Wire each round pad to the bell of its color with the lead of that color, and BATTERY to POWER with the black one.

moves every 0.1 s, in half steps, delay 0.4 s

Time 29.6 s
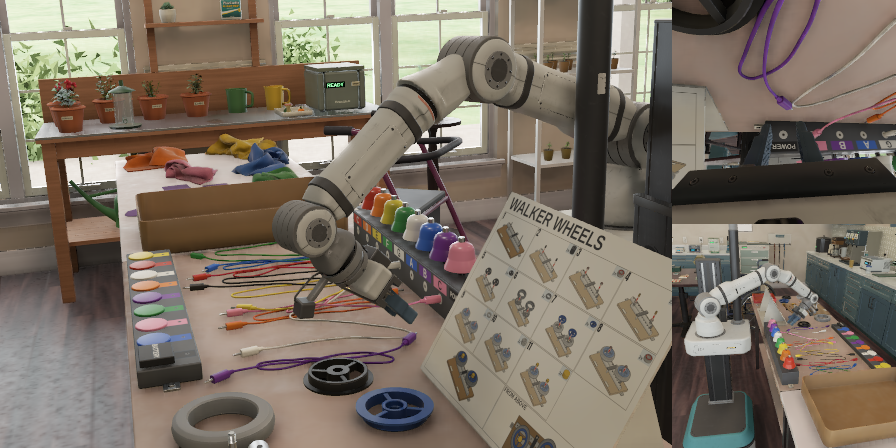C515 R523617540561570538447500585031e552525563

R502508501
hold
hold
R499502502500500500469
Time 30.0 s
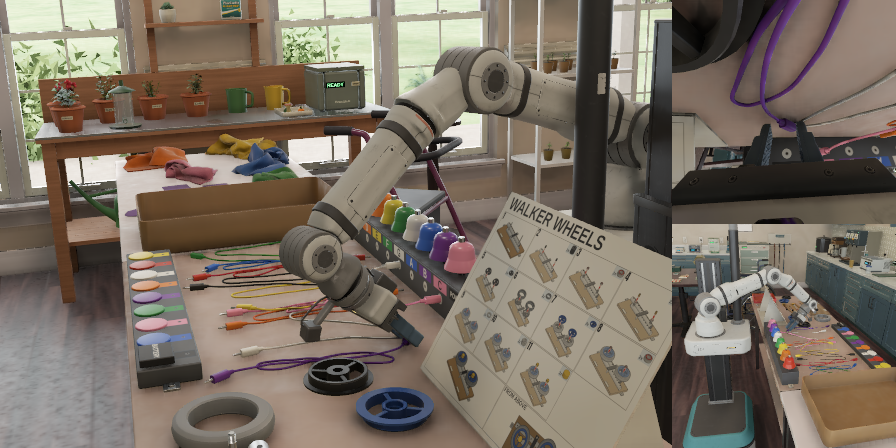C515 R525624541561570537448500586031e551528563

hold
hold
hold
hold
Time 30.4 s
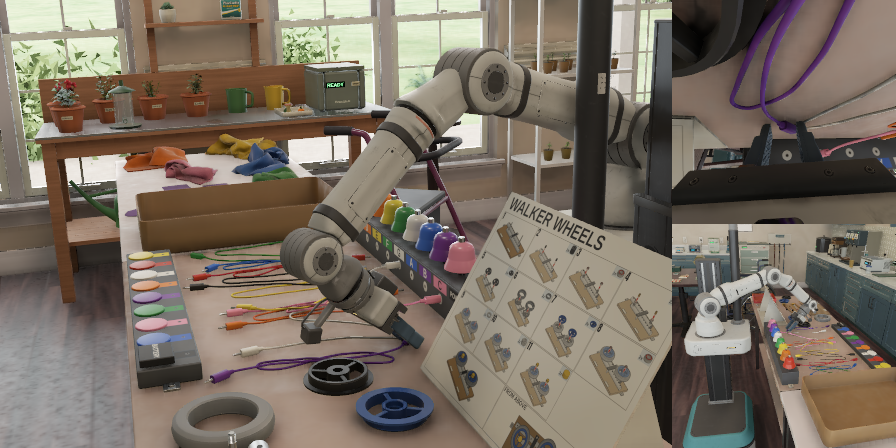C515 R525625541561570537448500586030e551529562

hold
hold
hold
R502500501500500500510
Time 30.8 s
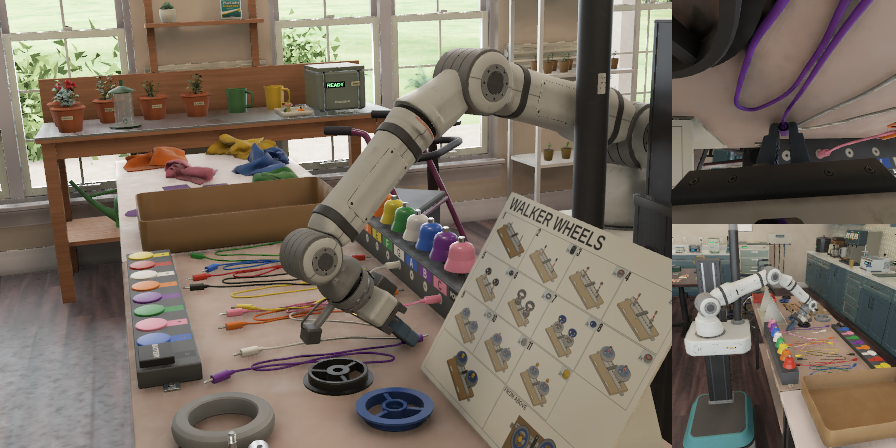C515 R525625541561570537448500586011e551529562

R502500501500500500505
hold
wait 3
R504500502
R511498505
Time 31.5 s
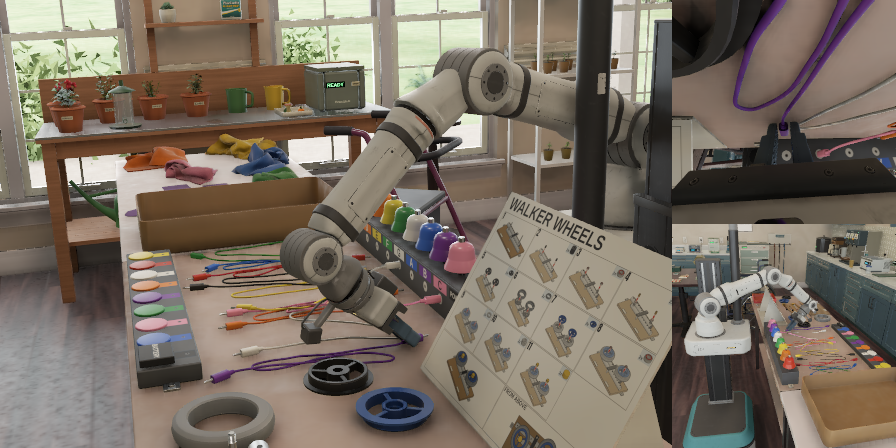C515 R525625541561570537448500586016e551528563

R512498507
R507500505
hold
R500502500
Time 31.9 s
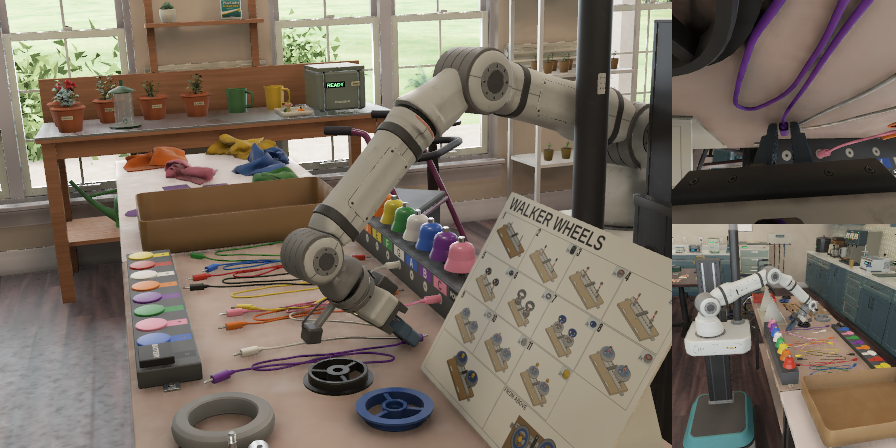C515 R526625541561570537448500586016e551527563

R500502500500500500485
hold
hold
hold
hold
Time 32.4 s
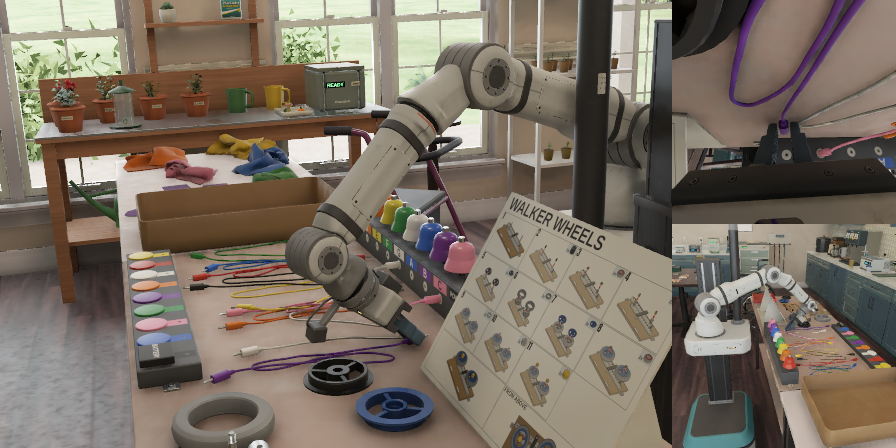C515 R526625542561570537448500586014e551527563

hold
R497486501
R497468503499500502500
R495444511498502504500
R493434525498504504500
R492448553497510501500
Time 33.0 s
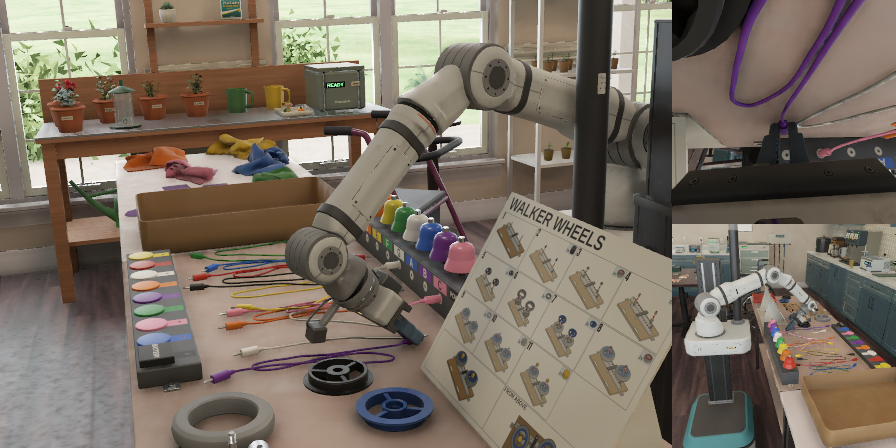C515 R526624542561570537448500586011e551526563

R491472579497516501500
R492488597500518500500
R495494605501520498500
R496498603502520496500
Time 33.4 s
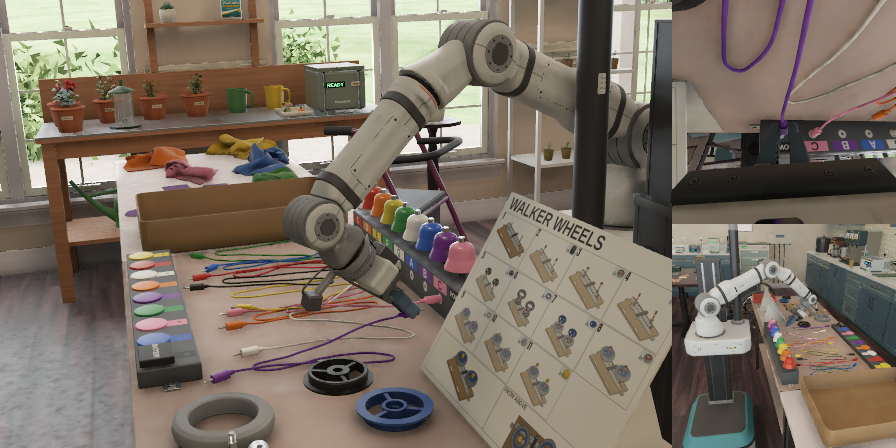C515 R525613548561572534451500587011e553516569

R497502595502520496500
R504516574503516497500
R510530551503510497500
R512534527501504498500
